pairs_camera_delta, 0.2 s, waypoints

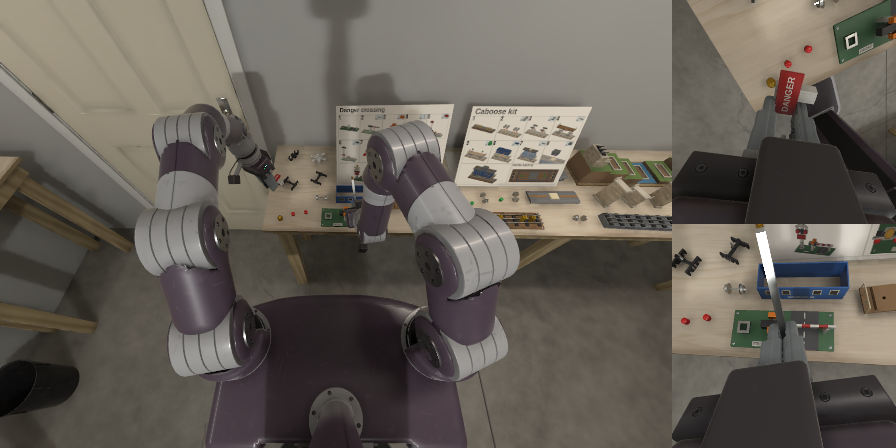R 67 -52 851, -10 -29 95, 98 -17 5, 6. L -215 -129 855, 24 49 84, 81 37 -45, 20. Base. Head 0 60. Camera 859, 0 -49 -87

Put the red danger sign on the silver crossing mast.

R: position x=-21 y=-4 z=+13 rotation rx=+9.9 ry=+0.8 rz=+1.3 grip=-6 | L: position x=+0 y=+0 z=+0 grip=-20 | base forward=+0 left=+0 turn_left=+0.0 | head pan=+0.1 tilt=-0.2
